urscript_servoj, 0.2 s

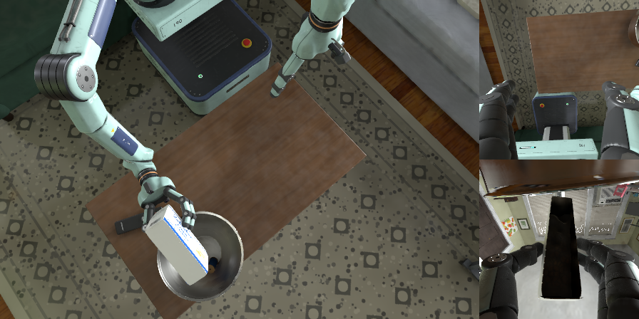R joints 46 66 -1 91 101 112 58, 703 -575 218, 95 -12 27, 8 98 16, 54, tips 0 -38 176, 15 38 177, -15 38 177. L joints -45 52 -26 63 -26 93 89, 624 -76 426, 0 0 -100, 0 -100 0, 152, tips 0 92 177, 15 -91 178, -15 -91 178. Torso joints 281. Camera 836 -456 1114, -19 16 -97, 63 77 0
servoj([0.8068, 1.1558, -0.0208, 1.5969, 1.7579, 1.9580, 1.0159]) # right
rq_move(165) # right
set_thumb([0.000, -0.038, 0.176]) # right
set_index([0.015, 0.038, 0.177]) # right
set_middle([-0.015, 0.038, 0.177]) # right
servoj([-0.7940, 0.9073, -0.4460, 1.0948, -0.4465, 1.6230, 1.5526]) # left
rq_move(0) # left
set_thumb([0.000, 0.092, 0.177]) # left
set_index([0.015, -0.091, 0.178]) # left
set_middle([-0.015, -0.091, 0.178]) # left
set_torso([0.281])

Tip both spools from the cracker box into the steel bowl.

servoj([0.8069, 1.1562, -0.0205, 1.5959, 1.7567, 1.9599, 1.0144]) # right
rq_move(190) # right
set_thumb([0.000, -0.013, 0.169]) # right
set_index([0.015, 0.017, 0.172]) # right
set_middle([-0.015, 0.017, 0.172]) # right
